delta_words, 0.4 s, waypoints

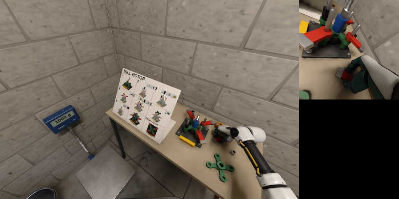R 439 679 405, 0 100 -1, -25 1 97, 23, tips 15 28 124, 23 65 126, 7 65 125, -10 40 60, -21 39 55. Base. Camera 696, 0 65 76, 100 0 0

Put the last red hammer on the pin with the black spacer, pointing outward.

R left 21 up 68 near 14 tipaway 0 close 15t501506499i500497499m500497499r500501498l500501498 B500500500
